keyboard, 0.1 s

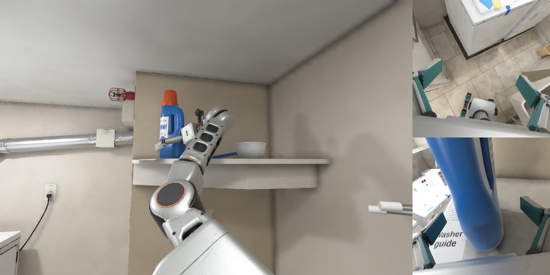R -134 -53 832, -69 31 66, 69 0 72, 144. L -482 -1 -141, -47 84 27, 41 -7 91, 144. Camera 1517, 0 -12 99, 100 0 0

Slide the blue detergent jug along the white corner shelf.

R> d1 x40
